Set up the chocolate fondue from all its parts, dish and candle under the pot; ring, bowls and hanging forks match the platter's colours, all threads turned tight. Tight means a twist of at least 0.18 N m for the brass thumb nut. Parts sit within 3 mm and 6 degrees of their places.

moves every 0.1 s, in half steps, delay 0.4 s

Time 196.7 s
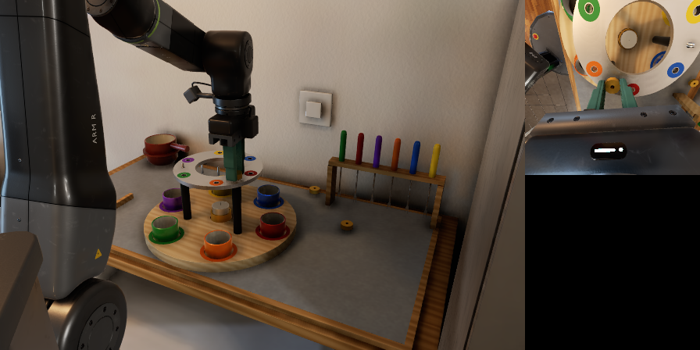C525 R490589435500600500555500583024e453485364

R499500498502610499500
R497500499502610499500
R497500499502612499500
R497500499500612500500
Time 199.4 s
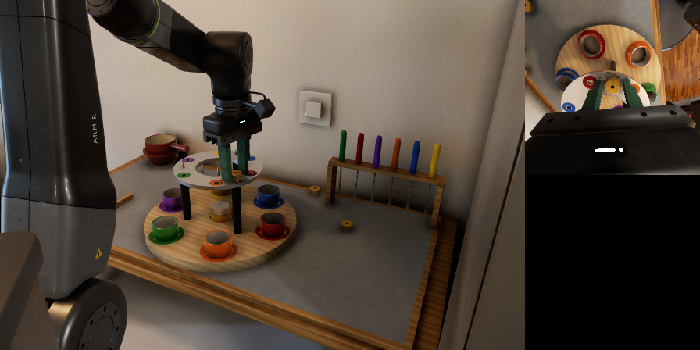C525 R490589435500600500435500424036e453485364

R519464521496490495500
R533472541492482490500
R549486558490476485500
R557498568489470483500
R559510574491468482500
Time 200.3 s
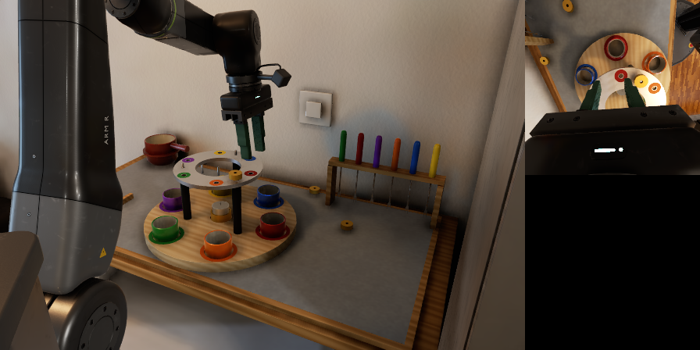C525 R501582448511599494450500413040e456488375

R554562567498472479500
R551568564499474481500
R548570561499474481500
R546572557500476483500
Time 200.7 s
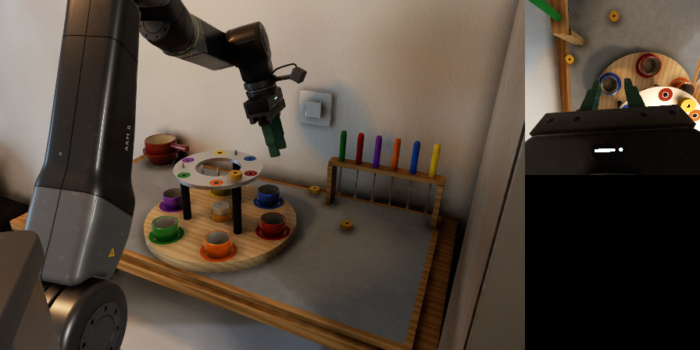C525 R516590467529595492474500403040e462501397

R540570553500478485500
R530554538502484488500
R518534523502490493500
R507514508503494497500
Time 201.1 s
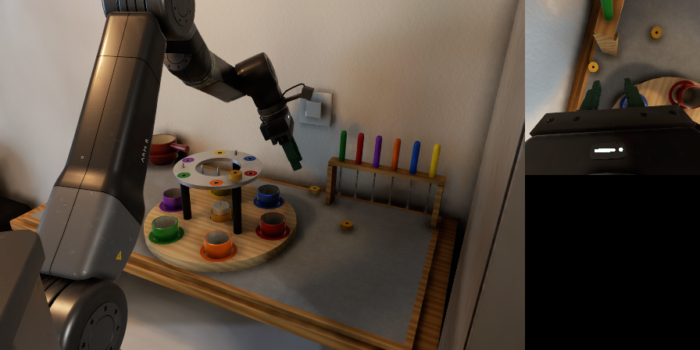C525 R528606481543590497494500400040e467513411

hold
hold
R499498498
hold
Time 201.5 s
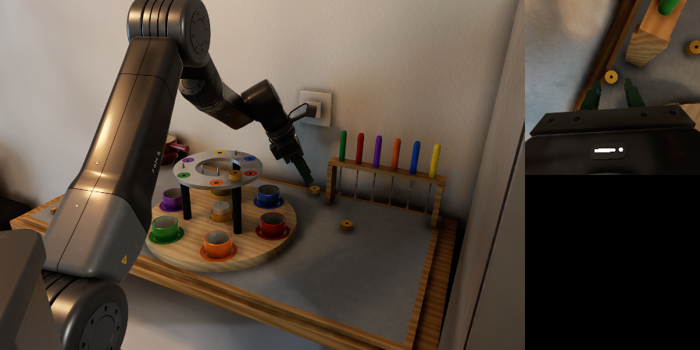C525 R533616489549587501504499400040e469520417

R504504499
R507512497
R514524497
R516528498
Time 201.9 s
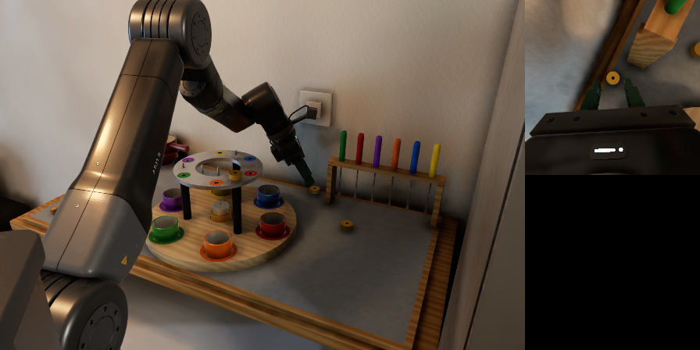C525 R534617489550587503505500400040e469520417

R514524499
R508516499
R504506499
hold
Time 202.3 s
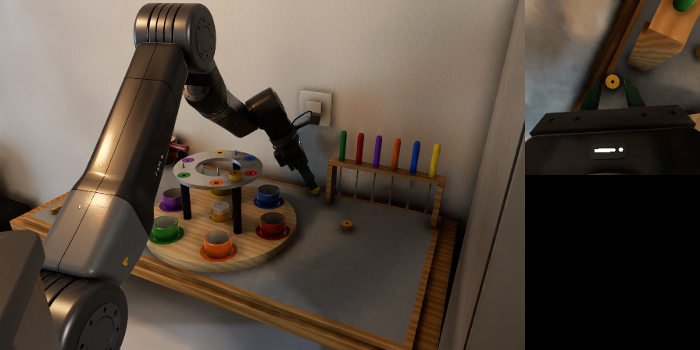C525 R536621489550587503505500400040e471522418

hold
hold
hold
hold
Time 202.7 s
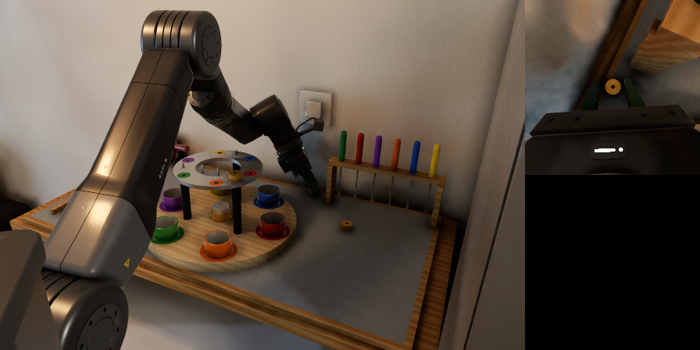C525 R538625489550587503505500400040e473524419

hold
hold
R499498496499500498481
hold
R497498499500500500500
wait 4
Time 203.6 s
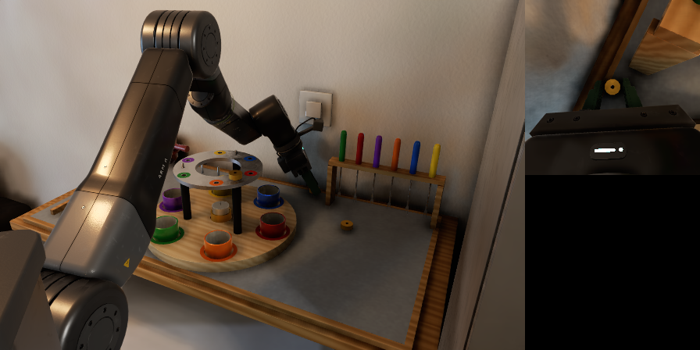C525 R538625489550586503505500400025e472524419

hold
R494482496
R488462496500496500500
R482434492500486500500
R477414490500474500500
R466404485500460500500
R454408481500446500500
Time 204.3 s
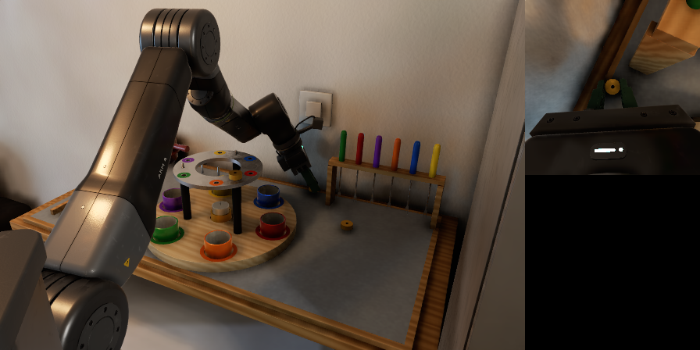C525 R537621489550586503506500400025e471522418

R444418477500434500500
R436428474500424500500
R431440471498420501500
R430452469498418501500
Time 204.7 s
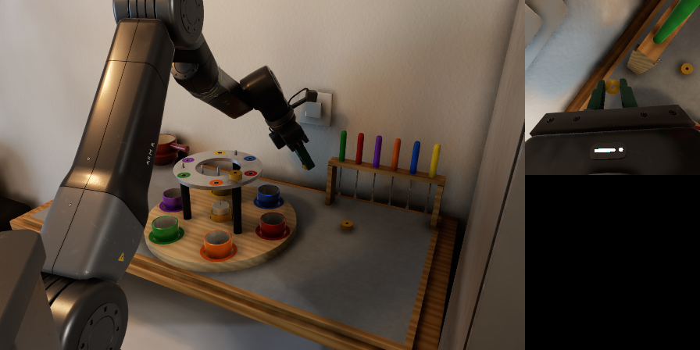C525 R531604487548586515530500405025e468511409

R427462468498418501500
R427468466500418500500
R424474465499418503500
R424480465499416503500
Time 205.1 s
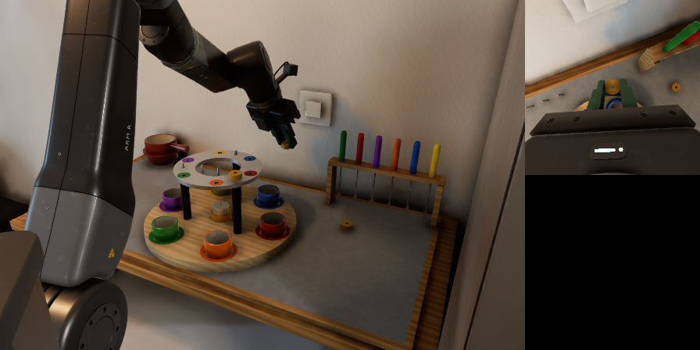C525 R515588481529586541583500444025e460493385

R425482463498416501500
R424482461498416501500
R424484459498416501500
R426486458499416503500
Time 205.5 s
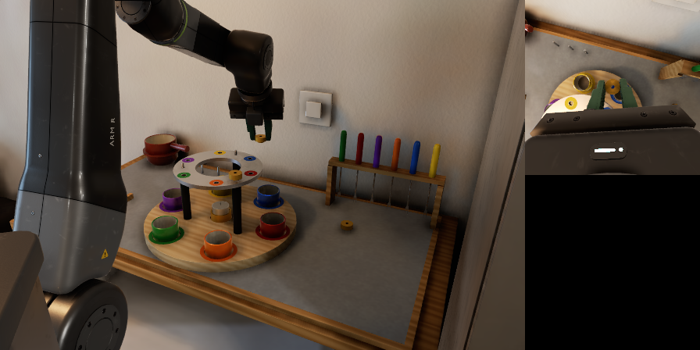C525 R499582473499586550600500503025e458488373

R427486458499416503500
R429488455498416501500
R430492454498416501500
R432498453498418501500
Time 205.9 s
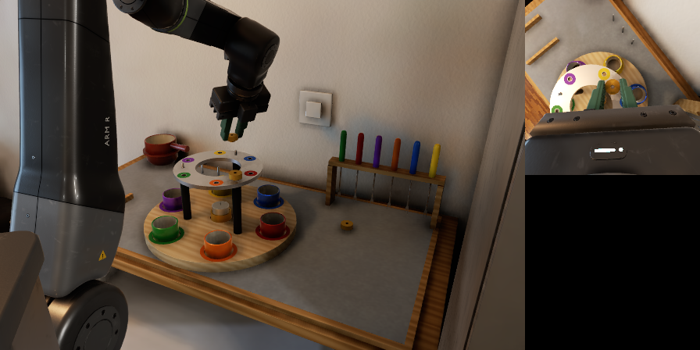C525 R484579466473587542583499556025e457487369

R441508459498428501500
R454518464498440501500
R472526477498462501500
R487530488500482500500
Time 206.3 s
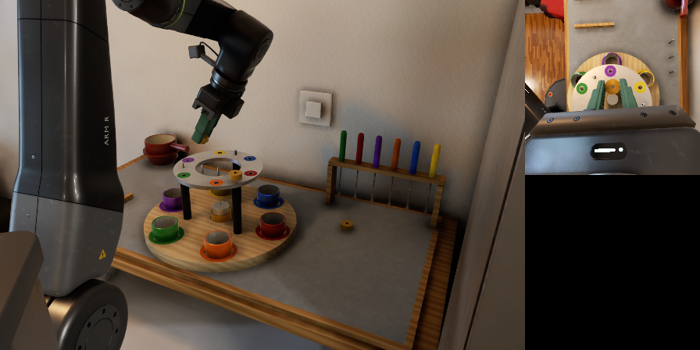C525 R467577455452587514526499597025e456487371

R496518495
hold
hold
R499506498
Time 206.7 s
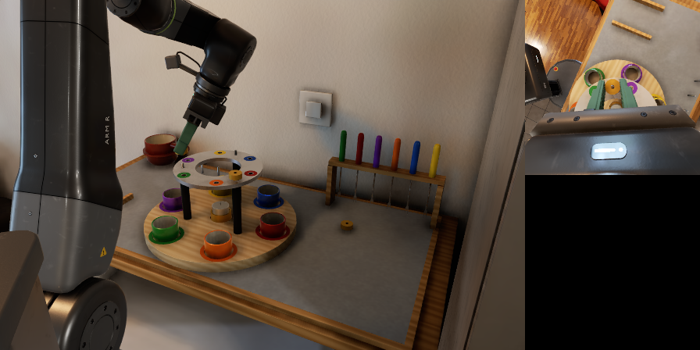C525 R460583450450587498495500600025e455488375

R500512496498500501500
R500512496499500503500
R499510498
R499508498
R499508498
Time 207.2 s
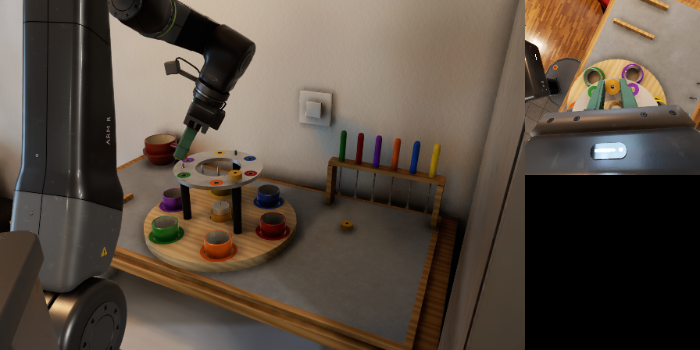C525 R460584450450587498495500600025e456489376

hold
R497500499
hold
hold
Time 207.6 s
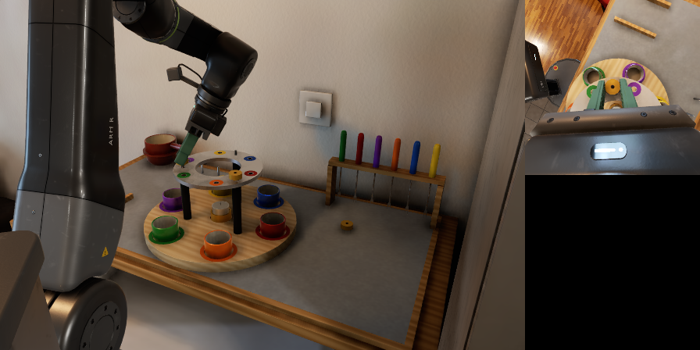C525 R461587450449586497495500600025e456489378

R497500499500500500511
hold
hold
hold
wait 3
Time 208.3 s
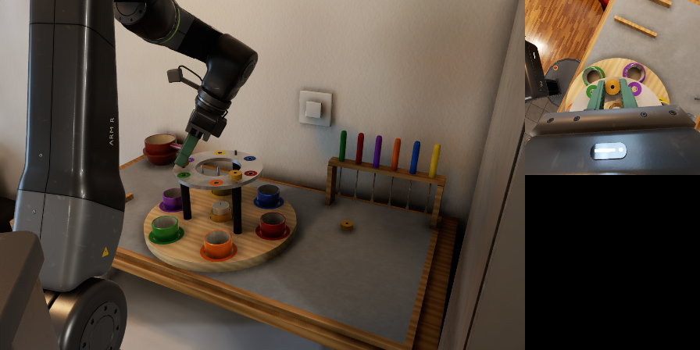C525 R461587450449586497495500600025e456489378

hold
R500492496502490493500
R500486496501476487500
R500488494504456477500
R502494493509440468500
R503496497515432466500
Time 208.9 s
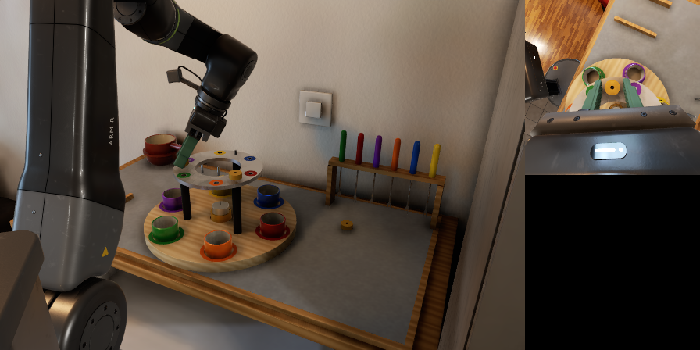C525 R460587450449586497495500600036e456489378

R504500499519430467500
R502504499522432470500
R502508499525434475500
R501512502521450483500
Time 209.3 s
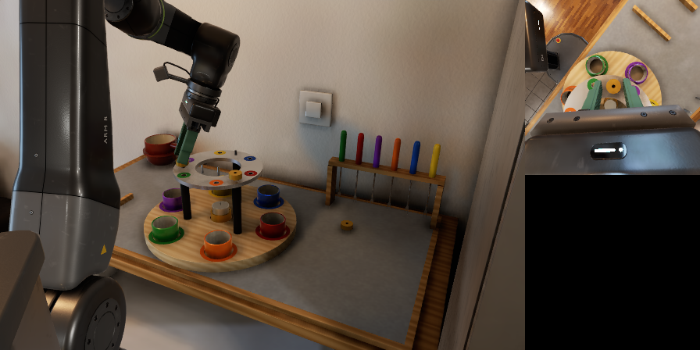C525 R461585449471595487458500591036e450489377

R501514502515470490500
R500510500507486495500
hold
hold
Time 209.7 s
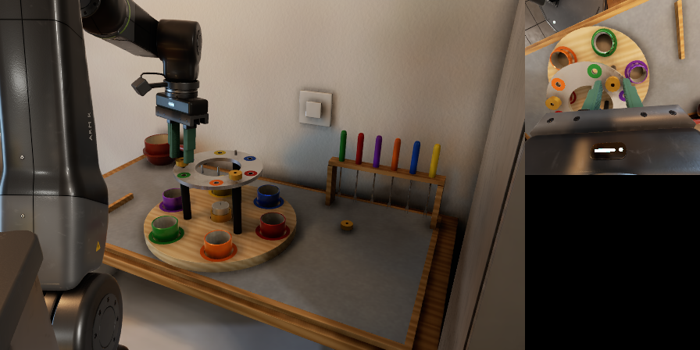C525 R462586449495600494422500562036e446487372

hold
hold
hold
hold
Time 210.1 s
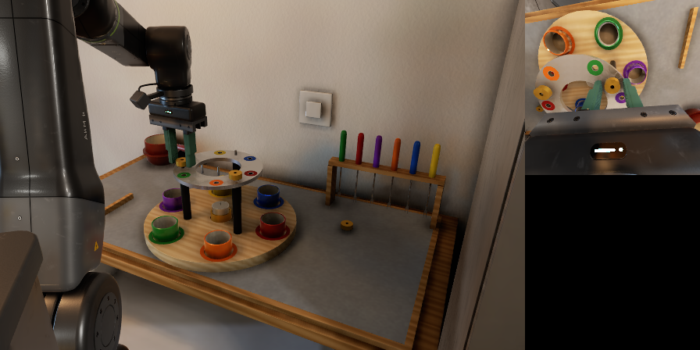C525 R462589450500600500413500550036e445486370

R501500497
hold
hold
hold
R499498498500500500480
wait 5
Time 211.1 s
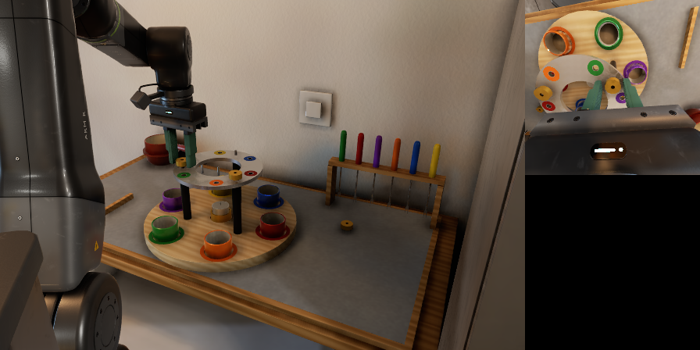C525 R462589450500600500414500550036e445486370

R499500498500526500500
R499500498502570499500
R499500498502600499500
R499500498500608500500
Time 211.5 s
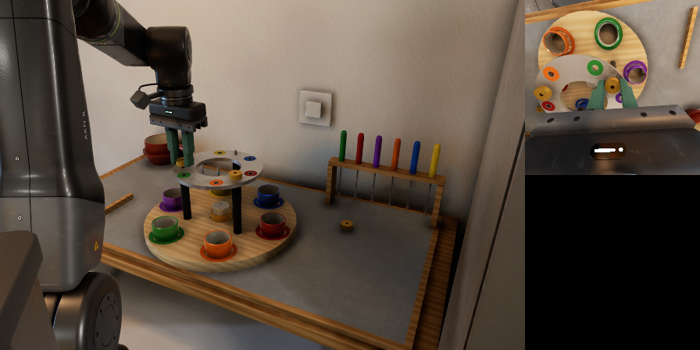C525 R462589450500600500414500550026e445486370

R499500498500610500500
R499500498500610500500
R499500498500610500500
R499500498500610500500
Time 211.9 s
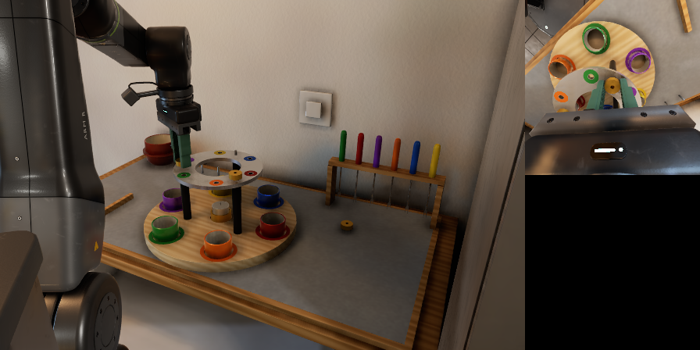C525 R462589450500600500463500593026e445486370

R500500500500610500500
R500500500502610499500
R500500500502610499500
R500500500500610500500
